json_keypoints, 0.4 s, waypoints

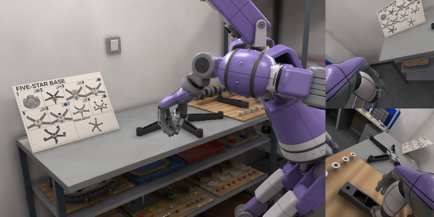R 95 -618 88, 1 0 -100, 73 68 1, 35, tips 15 21 124, 24 71 125, 7 72 126, -10 40 66. L 380 338 222, 0 0 -100, -97 24 0, 0, tips 14 -41 123, 22 -50 125, 4 -50 125, -13 -51 122. Base. Camera 320 1303 582, 9 -95 -29, -100 -8 -4
{"right": {"points": [94.3, -617.8, 208.0, 75.2, -637.0, 87.9, 115.6, -599.1, 88.2], "thumb": [14.8, 21.3, 124.1], "index": [24.2, 71.4, 125.2], "middle": [6.5, 72.1, 125.6], "ring": [-9.9, 40.1, 65.7]}, "left": {"points": [380.1, 338.0, 342.1, 370.3, 340.6, 222.2, 389.7, 335.8, 222.1], "thumb": [14.0, -41.2, 123.2], "index": [21.7, -50.2, 125.4], "middle": [4.2, -49.7, 125.0], "ring": [-13.0, -51.1, 121.7]}, "base": [0.0, 0.0, 0.000]}

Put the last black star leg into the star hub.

{"right": {"points": [94.4, -618.5, 161.0, 75.1, -637.7, 40.9, 116.1, -599.9, 41.2], "thumb": [14.9, 21.4, 124.1], "index": [24.1, 71.3, 125.2], "ring": [-9.9, 40.3, 65.3]}, "left": {"points": [380.1, 337.8, 342.2, 370.3, 340.3, 222.2, 389.7, 335.6, 222.2], "thumb": [14.9, -43.5, 122.5], "index": [21.3, -47.6, 124.7], "middle": [4.3, -48.6, 124.4], "ring": [-13.0, -51.0, 121.7]}, "base": [-0.1, 0.0, 0.000]}
